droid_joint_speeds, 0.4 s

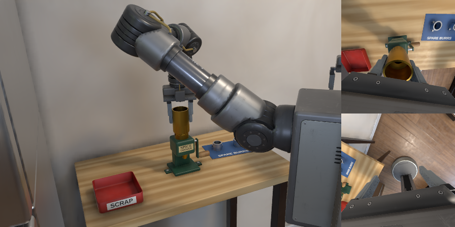R joints 152 -10 -132 93 -28 58 -157, 456 30 1113, 0 0 -100, 0 -100 0, 110. L joints 16 130 -17 123 -69 33 144, 278 556 1038, 0 0 -100, 44 -90 0, 58. Torso joints 645. Camera -648 154 1436, 85 40 -35, 41 -91 -6

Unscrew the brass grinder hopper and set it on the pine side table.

[0.00, 0.00, 0.00, 0.00, 0.00, 0.00, 0.00, 0.00, -0.01, 0.02, 0.01, -0.01, 0.00, 0.02, 0.83, 0.56, 0.000]
